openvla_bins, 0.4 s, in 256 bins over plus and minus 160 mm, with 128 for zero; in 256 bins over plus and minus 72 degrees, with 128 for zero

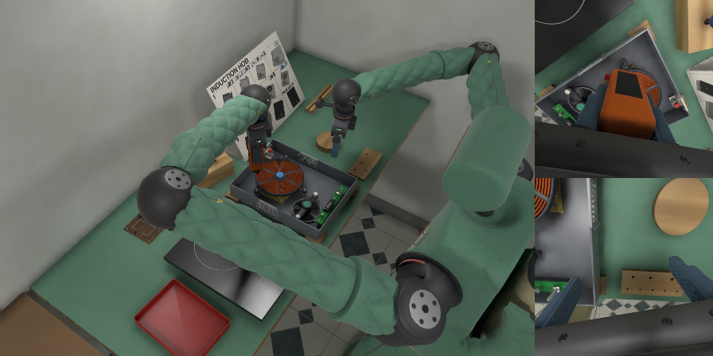R 239 -122 1653, -1 66 75, 30 -72 63, 110. L -35 -73 1494, 0 67 75, -19 -73 65, 42. Base. Camera 1289, 0 -66 -75

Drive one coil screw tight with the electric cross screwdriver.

128 128 128 128 128 128 255 128 133 133 128 128 128 74 128 128 128
